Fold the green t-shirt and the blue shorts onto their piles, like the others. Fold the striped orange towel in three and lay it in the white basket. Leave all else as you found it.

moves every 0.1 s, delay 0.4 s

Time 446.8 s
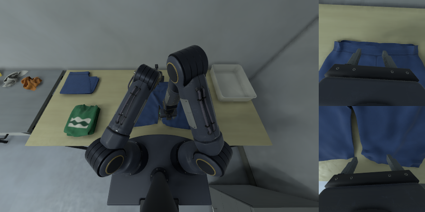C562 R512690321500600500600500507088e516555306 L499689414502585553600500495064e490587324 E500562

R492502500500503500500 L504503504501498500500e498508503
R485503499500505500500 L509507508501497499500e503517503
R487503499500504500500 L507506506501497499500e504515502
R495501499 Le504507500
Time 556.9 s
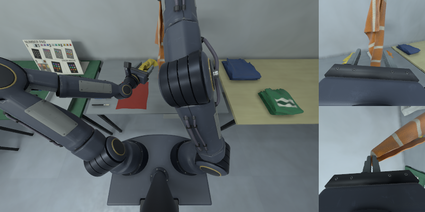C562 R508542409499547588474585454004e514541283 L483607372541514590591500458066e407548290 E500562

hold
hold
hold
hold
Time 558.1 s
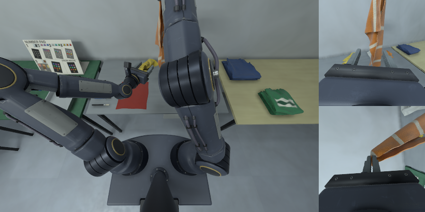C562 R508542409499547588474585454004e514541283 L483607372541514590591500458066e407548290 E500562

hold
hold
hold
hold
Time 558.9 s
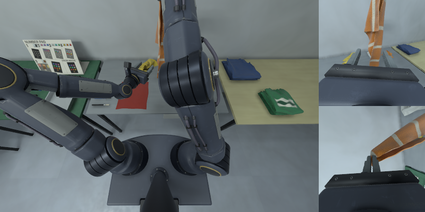C562 R508542409499547588474585454004e514541283 L483607372541514590591500458066e407548290 E500562

hold
hold
hold
hold
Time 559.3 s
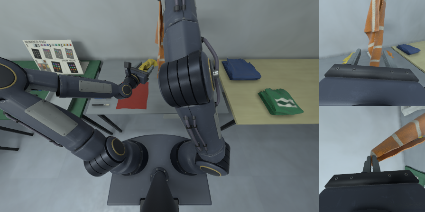C562 R508542409499547588474585454004e514541283 L483607372541514590591500458066e407548290 E500562

hold
hold
hold
hold
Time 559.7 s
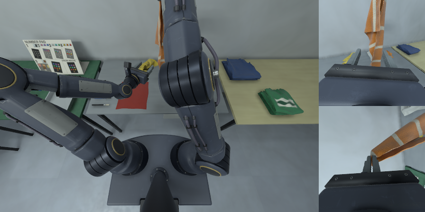C562 R508542409499547588474585454004e514541283 L483607372541514590591500458066e407548290 E500562

hold
hold
hold
hold
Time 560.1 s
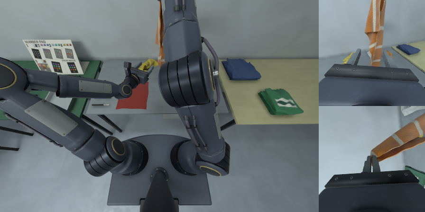C562 R508542409499547588474585454004e514541283 L483607372541514590591500458066e407548290 E500562

L505496500500497500497
L510492502500494500493
L515488504500491500500
L517486505500489500488
L519484505499487501500e526496517
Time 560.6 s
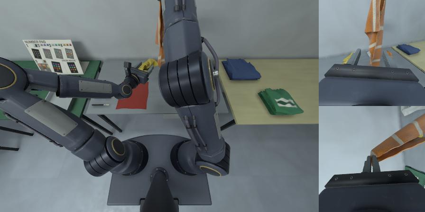C562 R508542409499547588474585454004e514541283 L483607372541514590591500459066e408548290 E500562

L519485506499486501494e527499519
L518486507499484500500
L517487508499484500495
L515488511499485500500
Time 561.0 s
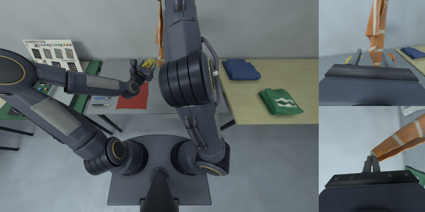C562 R508542409499547588474585454004e514541283 L489602374528514595596500471054e417545295 E500562

L513490515499487500495
L511492519499488500500
L508493521500489500497
L505495518500491500500
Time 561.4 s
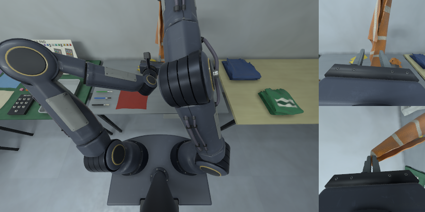C562 R508542409499547588474585454004e514541283 L496596378507516598600500493044e430546304 E500562

L503497513500493500500
L501498506
hold
L500499499
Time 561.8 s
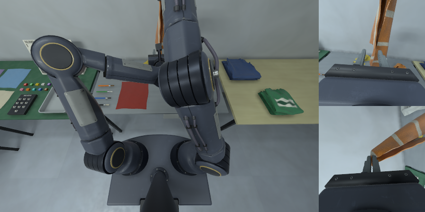C562 R508542409499547588474585454004e514541283 L500593386490517598599500510036e439549310 E500562

hold
hold
L499500503
L498501507
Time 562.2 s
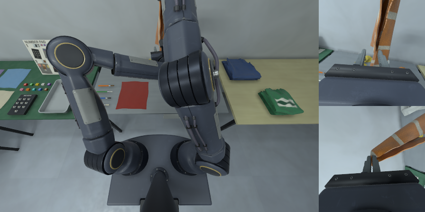C562 R508542408499547588474585454004e514541283 L501593389485517597599500515036e441550312 E500562

L497501513
L496501517
L495502519e497509508
L495502518e497509509
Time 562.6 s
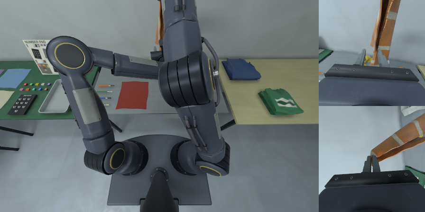C562 R508542408499547588474585454004e514541283 L500593391486517597599500515036e441551312 E500562

L497502515
L498500511
L499500505
hold
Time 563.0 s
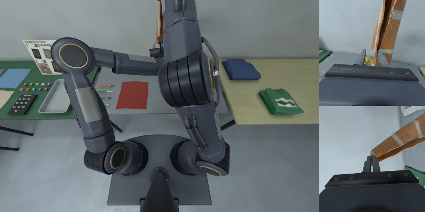C562 R508542408499547588474585454004e514541283 L498594399485517597599500515036e440554315 E500562

hold
hold
hold
hold
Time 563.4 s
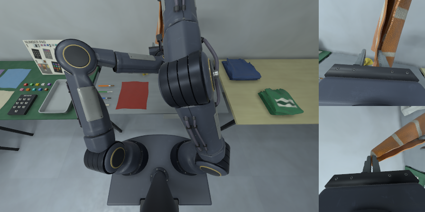C562 R508542408499547588474585454004e514541283 L498595402485517597599500515036e440555316 E500562

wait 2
L502499499500500500491
L503499499500500500482
L504500499
L503499499500500500474
L503499499
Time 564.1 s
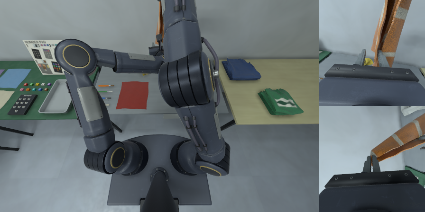C562 R508542408499547588474585454004e514541283 L498595402486517597599500515036e440555316 E500562

L503499499500500500495
L504499499500500500495
L503499499
L502499499
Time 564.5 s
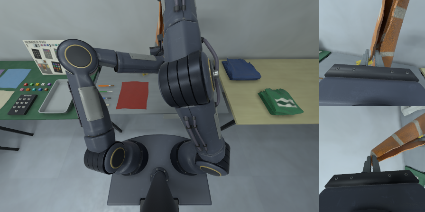C562 R508542408499547588474585454004e514541283 L499595402486517597599500515010e441555316 E500562

hold
hold
hold
hold
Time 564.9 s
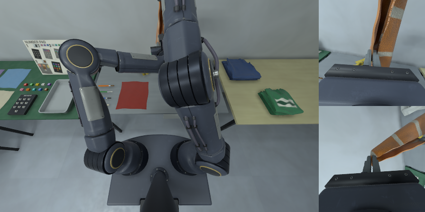C562 R508542408499547588474585454004e514541283 L500595402486518597599500515003e442555317 E500562

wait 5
Le508493494
Le515485487
Le520481483
Le520483483
Le521485483
L500500499e521487483
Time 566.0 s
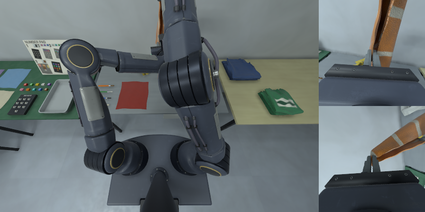C562 R508542408499547588474585454004e514541283 L500595402486517597599500515003e445552314 E500562

Le522488484
Le522490484
Le523491484
Le523493484
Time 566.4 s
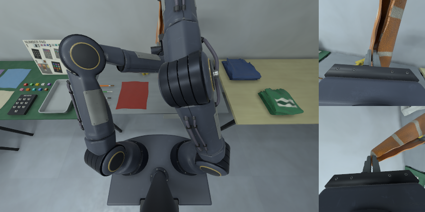C562 R508542408499547588474585454004e514541283 L500595402486517597599500515003e453545306 E500562

Le524494484
Le525495484
Le526497484
Le526499484
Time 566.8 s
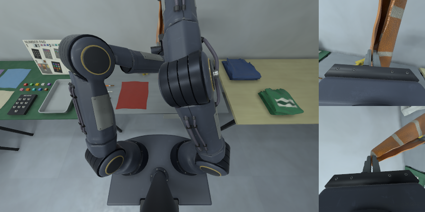C562 R508542408499547588474585454004e514541283 L500595403486517597599500515003e462541299 E500562

Le527500484
R501499498500499499500 L499498498500500502500e520500487
R502499498501498497500 L496497498499501504500e508499493
R503499497501496493500 L491497498499502506500
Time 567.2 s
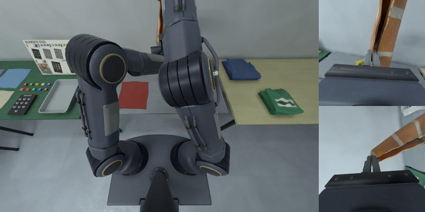C562 R508542408499547588474585454004e514541283 L500595403486517597599500515003e473539292 E500562

R503499495501495490500 L488495497499503508500
R504499494501494489500e501498495 L486494497498504510500
R504499494502493488500 L486492496498504511500
R505499495502493487500 L486492496498504511500
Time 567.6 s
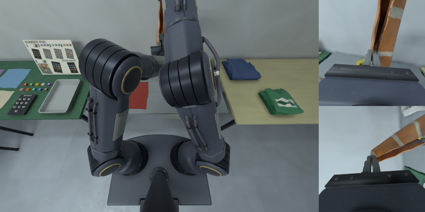C562 R508542408499546589478586454004e514540282 L499594402486518597599503514003e477539288 E500562

R505500496501493487500 L487491497498504511500
R505499495501493487500 L487492497498504510500
R504499495502493487500 L488491497498504510500
R504499494502493487500 L487490497498504511500
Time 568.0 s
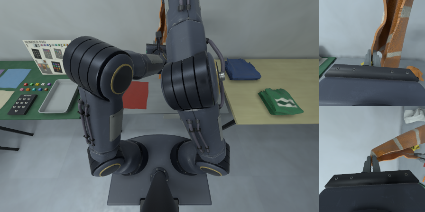C562 R510542407498545589497589455004e516538279 L493592401489518598598518508003e472536285 E500562

R505499495502493488500 L488490497499505511500
R505500495501493487500 L488489497499504510500
R505500495501494487500 L488489496499504510500
R505499495502494487500 L489488496499504511500
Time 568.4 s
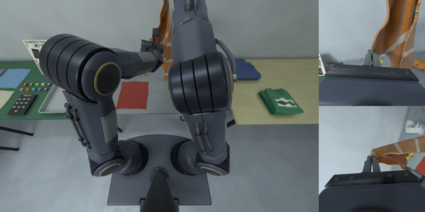C562 R512542405497544590518589457004e518536276 L488588401492520598595533501003e467533282 E500562

R505499495502493487500 L488487496499504511500
R505499495502493487500 L490486497499505511500
R505500495502493488500 L490485497499505510500
R505499495502493488500 L491486497499504510500
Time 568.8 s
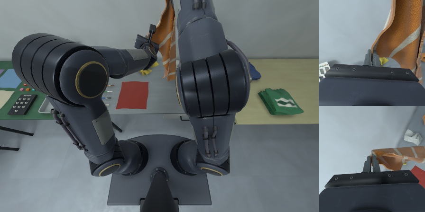C562 R514542404497543590538584461004e521534274 L483584400495520598588547495003e462531279 E500562

R505499495502494487500 L492485496499504511500
R505499495502494487500 L493485496500504511500
R504500495502494487500 L492484497500504510500
R505500495502494487500 L493483497500505511500
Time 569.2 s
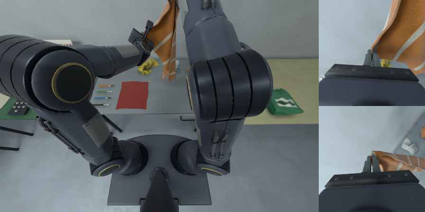C562 R516542402495541591556576469004e526532272 L478579399498521598580559488003e458530275 E500562

R505499495502494487500 L493482496500505511500
R505499495502494487500 L493483496499504511500
R505499495502494487500 L495482497499504510500
R505500495502494487500 L497481497500505511500
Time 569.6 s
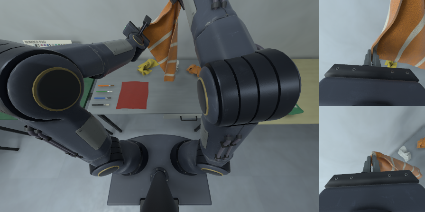C562 R518542401495539592572565476004e529531270 L475573398501522598568571484003e456528271 E500562

R505499495502494488500 L498482497500505511500
R505499495502494487500 L499481497500504511500
R505500495502494487500 L501481496500504510500
R505500495502494487500 L501480496501505510500
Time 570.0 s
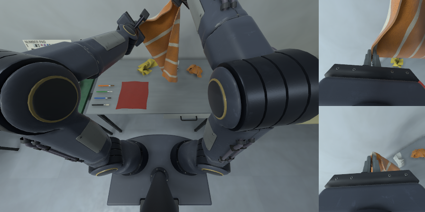C562 R520542400494538592585551484004e533530268 L473566397504523597555580478003e459528266 E500562

R504500495502494487500 L500481497501505510500
R504499495503494487500 L500481497500504511500
R505499495503495487500 L501481497500504511500
R506499494502495487500 L502480497501505510500
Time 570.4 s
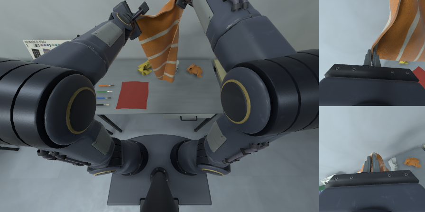C562 R522543398493537593594534494004e538528266 L472558396507524597540588475003e467529262 E500562

R504499495502494487500 L500479497501505510500
R503500495502495488500 L500481496501504510500
R503500496502496491500 L502486497500503507500
R502499497501497494500 L501490497500502505500
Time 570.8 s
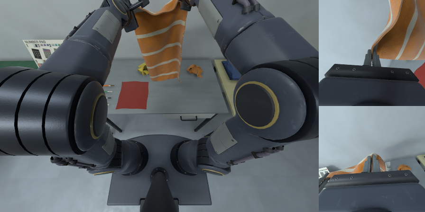C562 R524543397492535593599516502004e542528264 L473550396510525596525593473003e470529261 E500562

L500495498
hold
hold
hold
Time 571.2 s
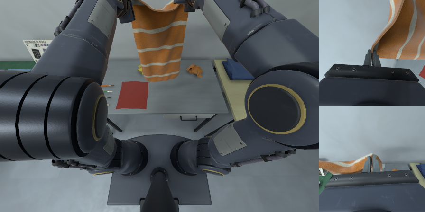C562 R525543395491534594600501509004e545527263 L473544395512526596512595473003e471529260 E500562

hold
hold
R499500498
hold
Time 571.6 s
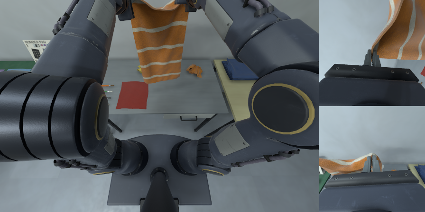C562 R526543395491534593599500510004e545527263 L473543395512526596510596473003e471529260 E500562

hold
hold
hold
hold
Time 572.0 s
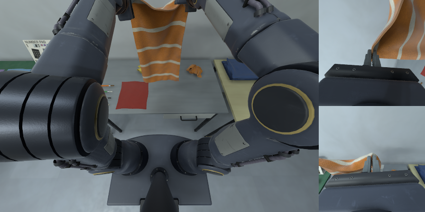C562 R525543395491534593600500510004e545527263 L473543395512526596510596473003e471529260 E500562

hold
hold
hold
hold
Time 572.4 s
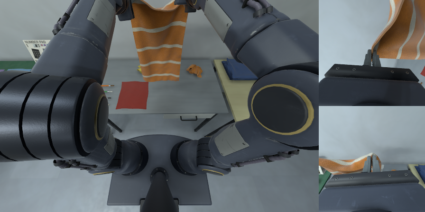C562 R525543395491534593600500510004e545527263 L473543395512526596510596473003e471529260 E500562

hold
hold
hold
hold
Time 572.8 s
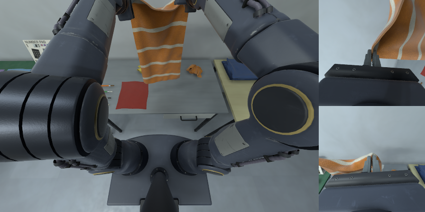C562 R525543395491534593600500510004e545527263 L473543395512526596510596473003e471529260 E500562

hold
hold
hold
hold
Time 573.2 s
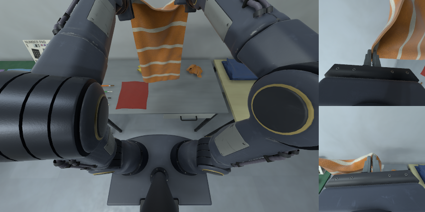C562 R525543395491534593600500510004e545527263 L473543395512526596510596473003e471529260 E500562

hold
hold
hold
hold
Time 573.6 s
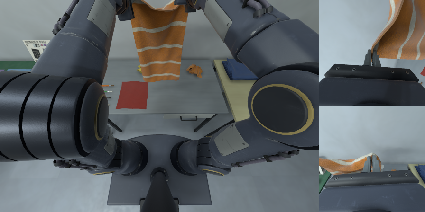C562 R525543395491534593600500510004e545527263 L473543395512526596510596473003e471529260 E500562

hold
hold
hold
hold
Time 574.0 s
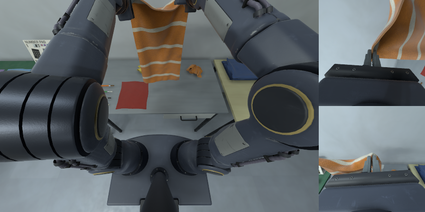C562 R525543395491534593600500510004e545527263 L473543395512526596510596473003e471529260 E500562

hold
hold
hold
hold
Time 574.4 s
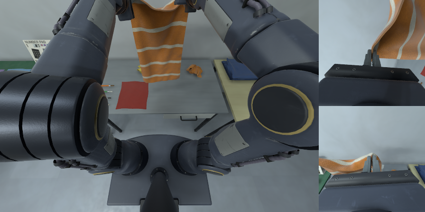C562 R525543395491534593600500510004e545527263 L473543395512526596510596473003e471529260 E500562

hold
hold
hold
hold
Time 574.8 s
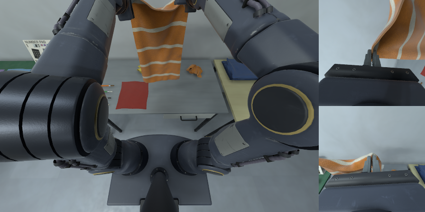C562 R525543395491534593600500510004e545527263 L473543395512526596510596473003e471529260 E500562

hold
hold
hold
hold
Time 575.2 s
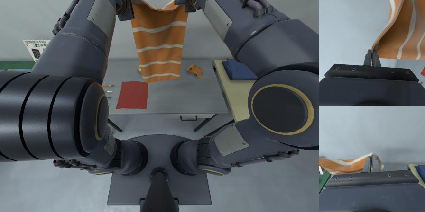C562 R525543395491534593600500510004e545527263 L473543395512526596510596473003e471529260 E500562

hold
hold
hold
B500498500
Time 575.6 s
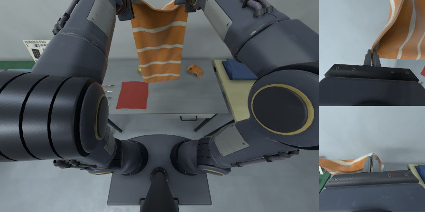C562 R525543395491534593600500510004e545527263 L473543395512526596510596473003e471529260 E500562

B500494500
B500489500
R502499498 B500485500
B500481500
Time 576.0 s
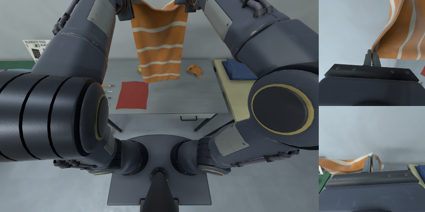C562 R525543395491534593600500510004e545527263 L473543395512526596510596473003e471529260 E500562

B501476500
B501471501
B501467501
B500463500
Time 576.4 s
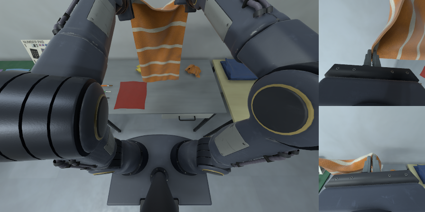C562 R525543395491534593600500510004e546527263 L473543395512526596510596473003e471529260 E500562

B500460500
B501456500
B501452501
B501449500
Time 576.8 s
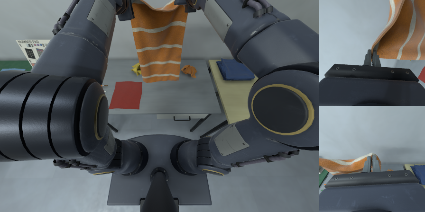C562 R525543395491534593600500510004e545527263 L473543395512526596510596473003e471529260 E500562

B501445501
B501443501
B501440500
B501436500
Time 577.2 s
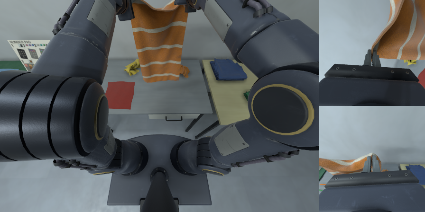C562 R525543395491534593600500510004e546527263 L473543395512526596511596473003e472529260 E500562

B501433501
B501431501
B501428500
B501426500
